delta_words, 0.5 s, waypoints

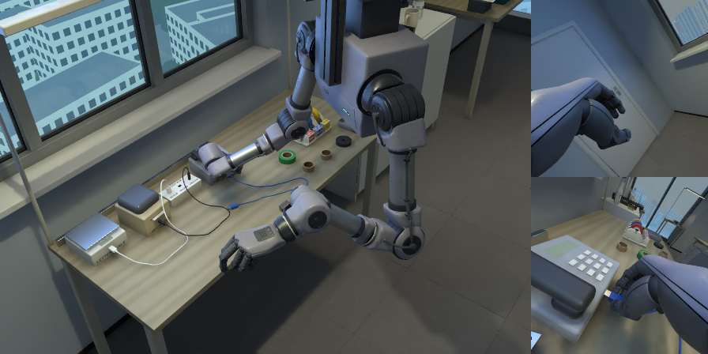R -198 1295 1671, -12 97 21, 72 -7 69, 9, tips 15 36 124, 22 60 125, 5 59 125, -12 43 55, -28 40 50. L -111 932 847, -48 86 -18, 80 51 31, 29, tips 15 -25 124, 22 -69 125, 5 -69 125, -11 -40 66, -27 -38 59. Base. Camera 1339, -3 62 78, 100 4 0

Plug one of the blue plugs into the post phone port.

R left 10 up 2 away 8 cw 1 close 9t506534483i499482493m500482491r500499501l500499501 L left 1 tipaway 0 close 1t500500500i500500500m500500500r500500500l500500500 B500500500
